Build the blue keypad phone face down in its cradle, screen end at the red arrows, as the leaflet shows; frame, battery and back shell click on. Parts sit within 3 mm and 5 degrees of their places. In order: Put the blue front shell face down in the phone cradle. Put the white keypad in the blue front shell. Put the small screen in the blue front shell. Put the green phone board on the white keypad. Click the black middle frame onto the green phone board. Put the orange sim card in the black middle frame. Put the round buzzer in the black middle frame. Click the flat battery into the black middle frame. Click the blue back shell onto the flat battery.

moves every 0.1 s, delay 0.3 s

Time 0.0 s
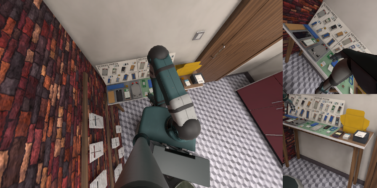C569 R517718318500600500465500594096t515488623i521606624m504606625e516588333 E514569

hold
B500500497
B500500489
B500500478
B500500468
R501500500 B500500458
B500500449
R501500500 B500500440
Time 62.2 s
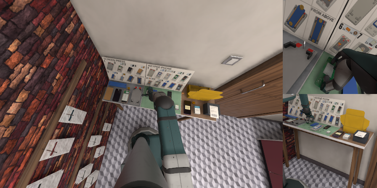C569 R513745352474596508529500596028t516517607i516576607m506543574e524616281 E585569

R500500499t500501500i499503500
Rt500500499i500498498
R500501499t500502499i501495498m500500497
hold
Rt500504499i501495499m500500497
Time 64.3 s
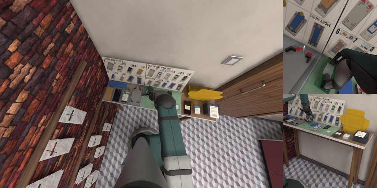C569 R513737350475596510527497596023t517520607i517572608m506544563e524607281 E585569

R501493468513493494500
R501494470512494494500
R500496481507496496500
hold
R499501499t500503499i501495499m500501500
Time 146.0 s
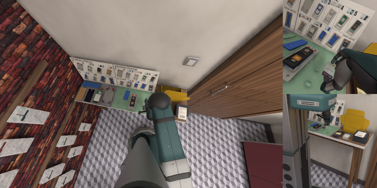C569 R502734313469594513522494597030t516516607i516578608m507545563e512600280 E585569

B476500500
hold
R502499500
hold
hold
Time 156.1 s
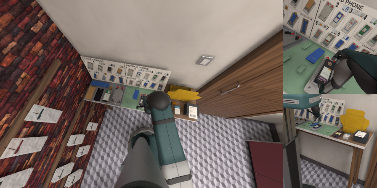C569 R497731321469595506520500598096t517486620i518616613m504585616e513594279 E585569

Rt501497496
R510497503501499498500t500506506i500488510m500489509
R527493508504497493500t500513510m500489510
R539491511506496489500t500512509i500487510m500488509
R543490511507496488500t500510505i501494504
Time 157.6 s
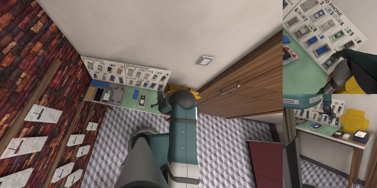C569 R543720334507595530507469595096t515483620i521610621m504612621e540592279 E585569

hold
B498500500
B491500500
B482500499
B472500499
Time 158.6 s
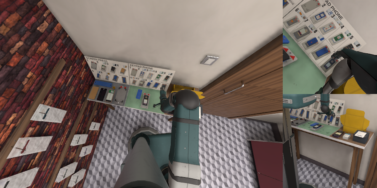C569 R545720335510594531506468595096t515480619i521614620m504614621e537592278 E585569

B433500498
B431500497
B431500497
R501500500501500500500 B431500498
B434500498
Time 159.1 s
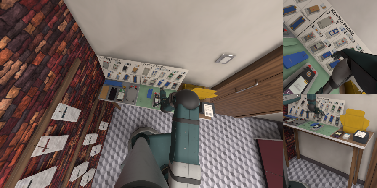C569 R545720335510594531506468595096t515480619i521614620m504614621e537592278 E585569

B438500498
B442500498
B448500498
B455500499
B464500499
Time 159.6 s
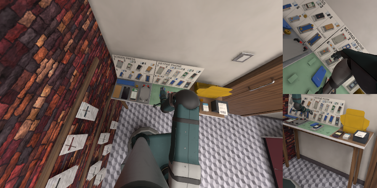C569 R546720335510594532506467594096t515480619i521614620m504614621e538592278 E585569

B473500499
B482500499
B491500500
hold
hold
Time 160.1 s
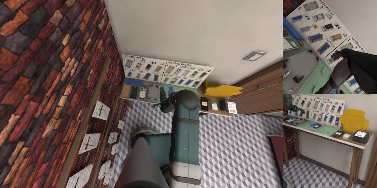C569 R546720335510594532506467594096t515480619i521614620m504614621e541592279 E585569

hold
hold
R517506510495503500500
R536513521490506501500
R544515526489507502500
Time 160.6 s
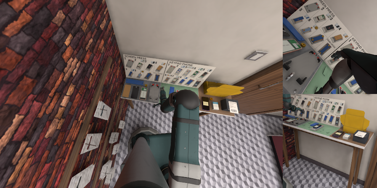C569 R545720335510594532506467594096t515480619i521614620m504614621e540592279 E585569

R544514526489506502500
R543513525489506501500
R543514524489505502500
R540517521490505502500
R534519517492504502500
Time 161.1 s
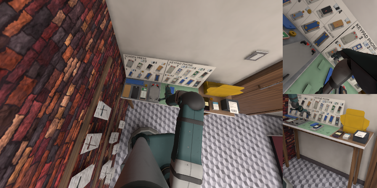C569 R564727346510599514517485597096t515480619i521614620m504614621e551599278 E585569

R519518510
R507515503
R501509499
hold
hold
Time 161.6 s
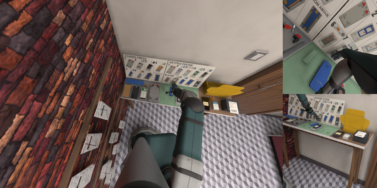C569 R580737354507600499523499597096t515480619i521614620m504614621e556613277 E585569

R500499500500500500500
hold
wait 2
R501504500
R501509500500499499500
R501510499
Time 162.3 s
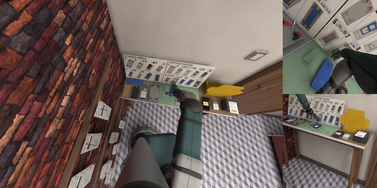C569 R580738354507600500523499597096t515480619i521614620m504614621e556614277 E585569

R500508499
R500506500500500500500
R500506500
R500504500
hold
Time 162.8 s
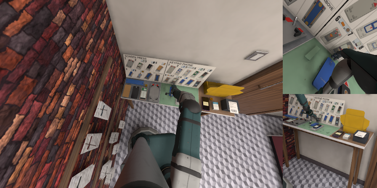C569 R580742354508600500522499597096t515480619i521614620m504614621e557618276 E585569

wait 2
Rt500505503i500495503m500494503
hold
Rt500505503i500494503
Rt500505502i500494503m500495502
Rt500500499i500499501m500495502
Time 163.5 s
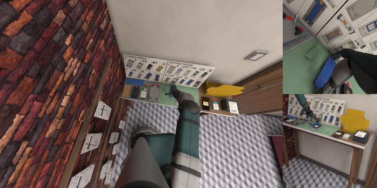C569 R580743354508600499522499597096t515482620i521612621m504611623e556620276 E585569

Rt500502500i500499500m500499500
R500501499t500505502i500498501
hold
hold
Ri500497501
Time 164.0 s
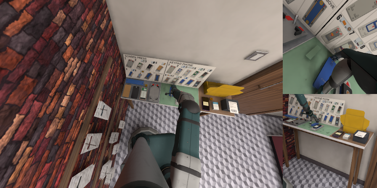C569 R580743354508600500522498597096t515484621i521609623m504609624e557619276 E585569

hold
hold
R500497500
R500493500
R500487500
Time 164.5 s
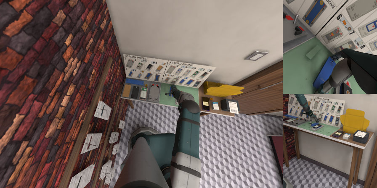C569 R580743354508600499522499597096t515485622i521609623m504609624e557619276 E585569

R500483498
R500478494500499499500
R499477486500497497500
R498482473501495494500
R498491464501494493500
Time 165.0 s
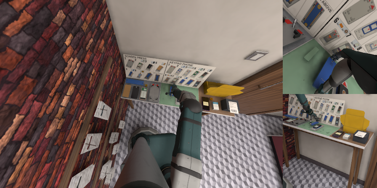C569 R580737353508600500522498597096t515485622i521609623m504609624e557611277 E585569

R498497474501495495500
R500499490500498498500
R501500499
hold
R499500500 B501500499
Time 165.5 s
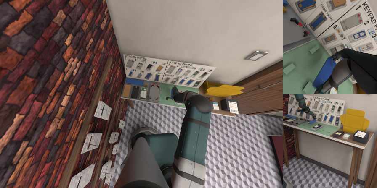C569 R579731341518598503514495599096t515485622i521609623m504609624e558600276 E585569

R499500500 B509500499
B524500500
B540500501
B549500500
B549500500
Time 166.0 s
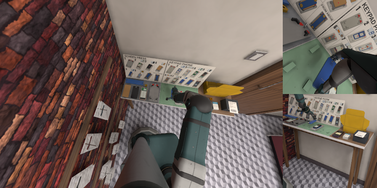C569 R580730341518598502514495599096t515485622i521609623m504609624e561600276 E585569

B542500500
B529500501
hold
hold
hold
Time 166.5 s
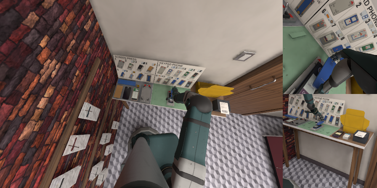C569 R579731341517599502514495599096t515485622i521609623m504609624e558600276 E585569

hold
hold
hold
Rt500503501
hold
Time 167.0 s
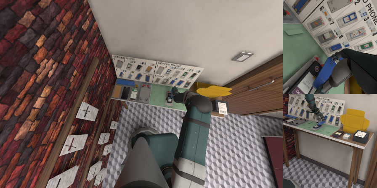C569 R579731341517598502514495599096t515485622i521609623m504609624e558600276 E585569

hold
R498500498
R485500486500501502500
R474501475500502504500
R479505479500502504500
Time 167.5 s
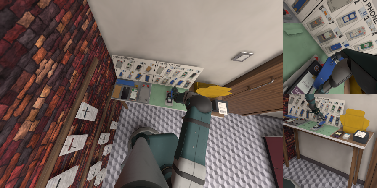C569 R579731341517598502514495599096t515485622i521609623m504609624e557600276 E585569

R489509490
R496508496
hold
hold
hold
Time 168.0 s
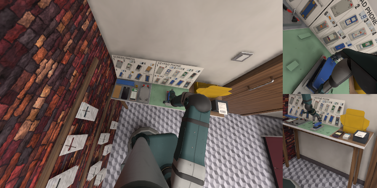C569 R571733333512599502516496599096t515485622i521609623m504609624e555598277 E585569

hold
R499503501
R499506501501500500500
R499507500
R500506500
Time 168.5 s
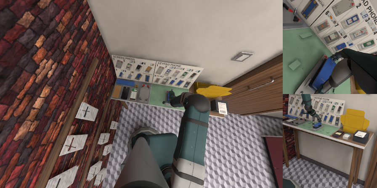C569 R571734333512599502516496599096t515485622i521609623m504609624e555599277 E585569

R500504500500499499500
R500503500
R501501500500500500500
R501500501
R502500501
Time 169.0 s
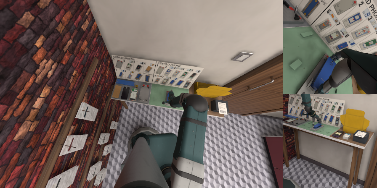C569 R570737333513599503515495599096t515485622i521609623m504609624e555602277 E585569

hold
R501501500
R500502500
R500502500
hold
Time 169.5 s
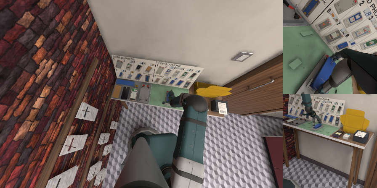C569 R571737334513599503516495599096t515485622i521609623m504609624e555602277 E585569

hold
Rt500503501i499498501
Rt500501500i500499500
Rt500499499i500501499m500501499
Rt500497498i500504497m500504498
Rt500495497i500507496m500506497
Ri500507496m500504498
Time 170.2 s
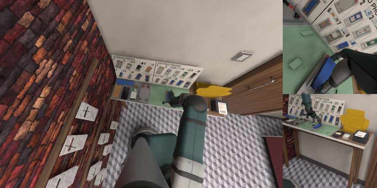C569 R571738334513599503516495599096t515484621i521608623m504609624e555603277 E585569

hold
Ri500504497
Rt500501500i500503498
Ri500503498
Ri500503498
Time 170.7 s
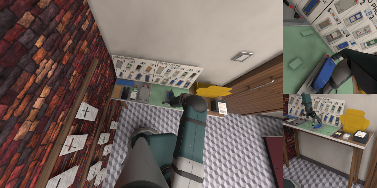C569 R571738334513599503516495599096t515480618i521610622m504614621e555603277 E585569

Ri500503497
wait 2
R500499500
R500496500
R500492500
R500490499
R500491499
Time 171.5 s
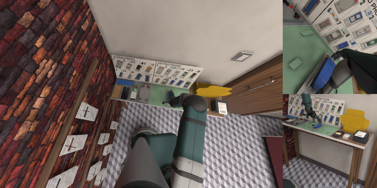C569 R571738334513599503516495599096t515480618i521613619m504614621e555602277 E585569

R500494500
hold
hold
hold
hold
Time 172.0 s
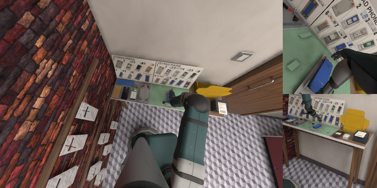C569 R571734334513599503516495599096t515480618i521613619m504614621e555599277 E585569

Rt500509505i500491505m500488504
Rt500510505
Rt500512505i500490505m500489503
Rt500512502i500490502m500492501
Ri500492501m500494500
Ri500494500m500494500
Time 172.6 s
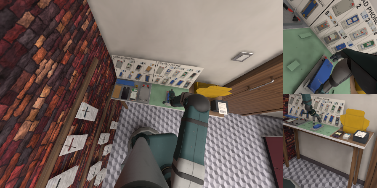C569 R571734334513599503516495599096t515489623i521605624m504603625e555599277 E585569

Rt500502500m500499500
Rt500511501i500493501m500496500
Rt500502500i500499500m500499500
Rt501512501i500492501m500495500
Rt500497500i500501500m500499501
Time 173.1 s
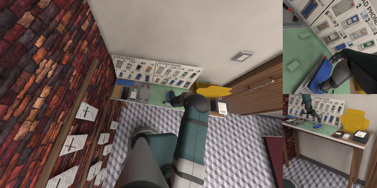C569 R571734334513599503516495599080t515500624i521594625m504596625e555599277 E585569

hold
Rm500501500
hold
hold
hold
